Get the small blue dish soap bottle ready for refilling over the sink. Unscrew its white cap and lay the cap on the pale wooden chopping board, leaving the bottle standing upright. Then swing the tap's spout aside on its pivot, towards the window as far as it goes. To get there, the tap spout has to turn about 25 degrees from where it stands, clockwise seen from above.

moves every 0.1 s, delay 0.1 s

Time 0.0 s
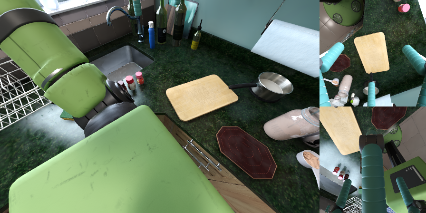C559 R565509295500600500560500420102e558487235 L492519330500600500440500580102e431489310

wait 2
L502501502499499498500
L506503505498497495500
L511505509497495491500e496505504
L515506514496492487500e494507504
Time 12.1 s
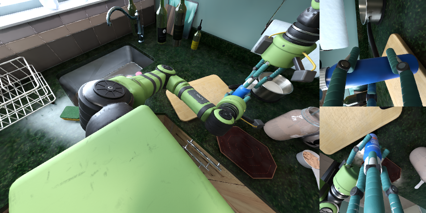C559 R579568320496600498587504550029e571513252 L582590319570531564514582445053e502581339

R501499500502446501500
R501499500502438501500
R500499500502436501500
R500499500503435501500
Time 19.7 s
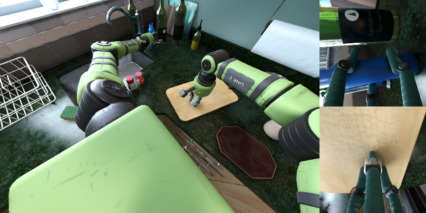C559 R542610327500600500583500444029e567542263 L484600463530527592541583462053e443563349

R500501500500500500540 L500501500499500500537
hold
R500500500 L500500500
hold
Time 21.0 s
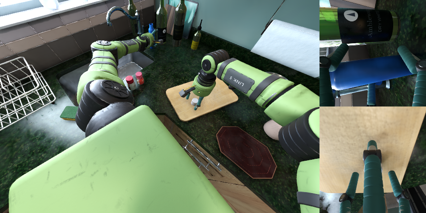C559 R542609327500600500583500444069e567541263 L484600463530528591541583462090e443562349

R500460493 L496495488
R499453484 L492489476
R498453474e519467482 L488484464
R498459469e520468480 L484480456501499500500
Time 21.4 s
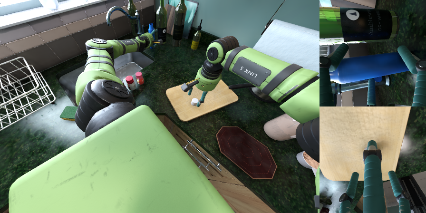C559 R542596324500600500583500444069e571532259 L483598458529527592541583462090e434556346

R499468472 L481477453501498501500
R499479481 L478476455502494502500e467459478
R499490491 L473474460503488503500
L470474464505483503500
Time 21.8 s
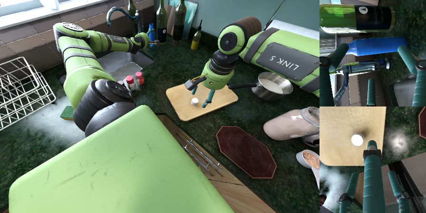C559 R541585316500600500583500444069e576525255 L476590442525526593542584466090e422541339

R500500500 L467472466506481504500
L467471465506480504500
L466470465507480504500
L467470465507480504500
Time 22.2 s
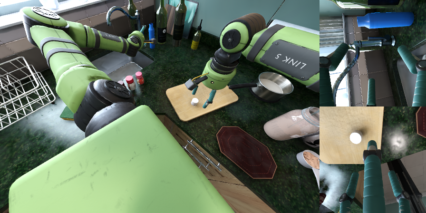C559 R541584315500600500583500444069e576525254 L465579429502520598544588481090e417532333

R500500500 L466470465507480504500e492486487
L467470466506480504500e492487487
L467471466506480504500e492490488
L471474470505483504500e495491490
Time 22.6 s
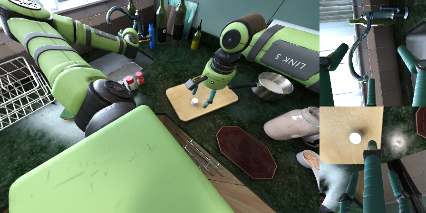C559 R541584315500600500583500444069e576525254 L454570418481512597543590497090e415527329

L476479475505486503500e496494492
L484486484503490502500
L492493492
hold
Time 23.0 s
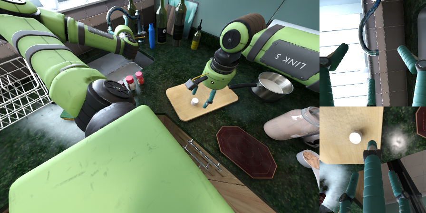C559 R541584315500600500583500444069e576525254 L445562408463506593538592510090e413524326

hold
hold
L494500508501500500460
L487500518501500500460
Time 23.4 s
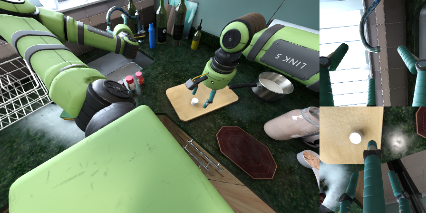C559 R541584315500600500583500444069e575525254 L445561408462505592538592510087e413524326

L478501530500500500460
L473501538500500500460
L470501540500500500461
L471501538
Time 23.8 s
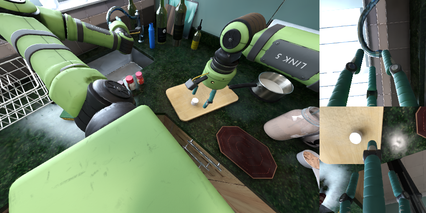C559 R541584315500600500583500444069e576525254 L436561420461505592538592511014e414524326

L475501531e500505503
L478501523e499504501
L479500517e499502500
L479500514e499501499
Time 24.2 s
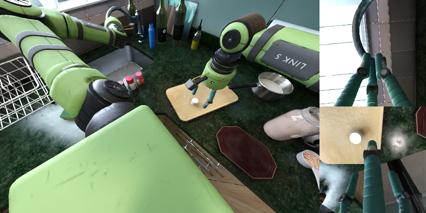C559 R541584315500600500583500444069e576525254 L427562430462505592538592511010e414526327

L479500514
L479501515
L480500515
L480500516
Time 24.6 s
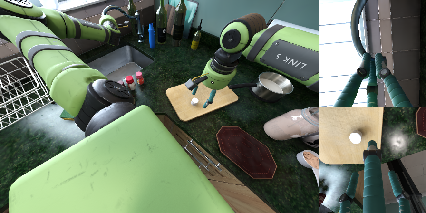C559 R541584315500600500583500444069e576525254 L420562435461505592538592511010e414526327

L481500516
L481500517
L482501517
L482501518
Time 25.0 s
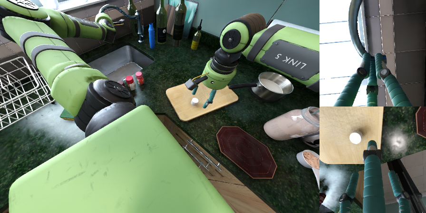C559 R541584315500600500583500444069e576525254 L414562440462505592538592511010e414527328

L484501518
L485500517
L491500511
L500500500
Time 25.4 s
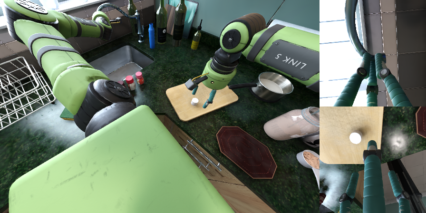C559 R541584315500600500583500444069e575525254 L408562446462505592538592511010e416530331

hold
hold
hold
hold
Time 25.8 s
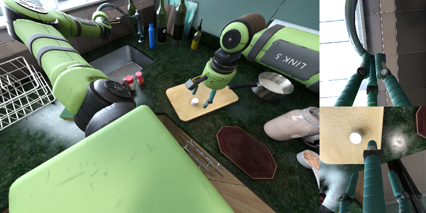C559 R541584315500600500583500444069e576525254 L409562445461505592538592511010e416530331

L501500499500500500540
L504500492500500500540
L507500482500500500540
L512502469500500500540
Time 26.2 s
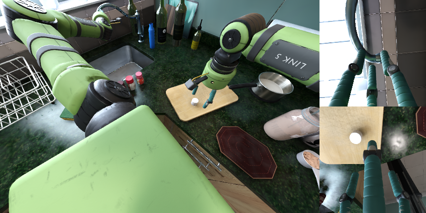C559 R541584315500600500583500444069e576525254 L410562443461505592538592511053e415528329

L517505459500500500527
L519510454
L518514455e492490485
L515515462e494494489
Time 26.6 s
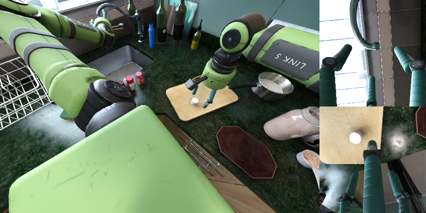C559 R541584315500600500583500444069e575525254 L416565428462505592538592511080e412522324

L512512472e495497492
L507507483
hold
hold
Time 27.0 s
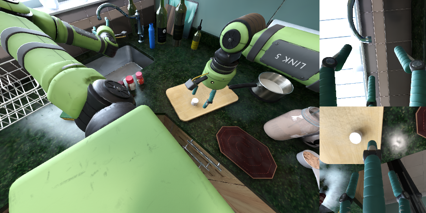C559 R541584315500600500583500444069e576525254 L419568420462505592538592511080e411522322

hold
hold
hold
hold
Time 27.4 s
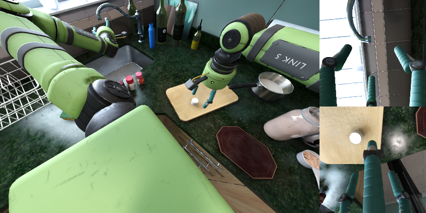C559 R541584315500600500583500444069e576525254 L419568420461505592538592511080e411522322

hold
hold
hold
hold
